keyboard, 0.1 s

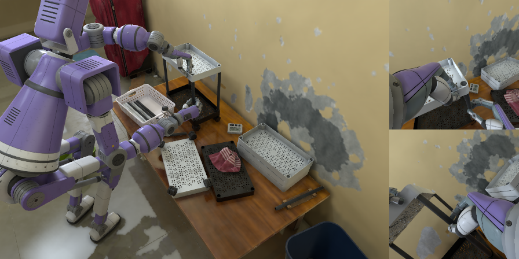R -30 947 1195, 15 7 99, 98 -12 -14, 10, tips 15 33 124, 22 59 125, 5 57 125, -12 54 120. L -53 813 1231, 23 93 -29, -86 5 -51, 0, tips 15 -37 124, 21 -49 125, 4 -49 124, -12 -48 120. Base. Camera 1164, -2 69 72, 100 3 0

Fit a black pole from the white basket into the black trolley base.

R> r3 x10 L> f1
